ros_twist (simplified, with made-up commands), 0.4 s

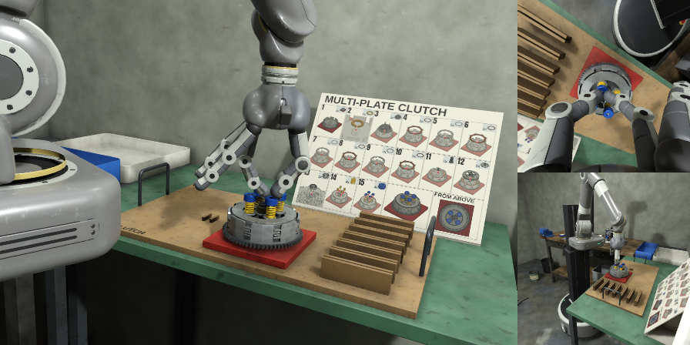R 479 14 133, 0 0 -100, -78 63 0, 0, tips 0 -13 176, 30 118 163, 0 10 178, -30 121 160. Camera -69 -545 360, 66 71 -25, 74 -66 7

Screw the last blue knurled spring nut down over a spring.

twist: {linear: {x: 0.006, y: 0.002, z: 0.000}, angular: {x: 0.00, y: 0.00, z: -1.94}}
gripper: {position: 0.000}
thumb: {thumb_x: 0.000, thumb_y: 0.003, thumb_z: -0.002}
index: {index_x: 0.000, index_y: -0.018, index_z: 0.016}
middle: {middle_x: 0.000, middle_y: -0.005, middle_z: -0.003}
ring: {ring_x: 0.000, ring_y: -0.022, ring_z: 0.015}
